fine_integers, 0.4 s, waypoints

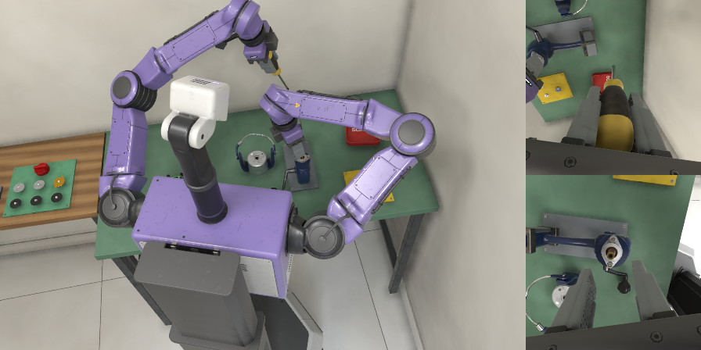R 378 -128 202, 11 -15 -98, -82 -57 0, 41. L 502 -49 398, 29 -20 -94, 96 1 29, 30. Base. Camera -450 -303 1281, 55 19 -82, 20 -98 -9
37810,-12778,20237,27003,-14053,2568,4138,50195,-4945,39757,19889,19542,916,2958,0,0,0

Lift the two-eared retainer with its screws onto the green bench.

39274,-14717,16527,27077,-14091,2458,4138,50201,-4912,39757,19878,19551,910,24,-11,0,-3
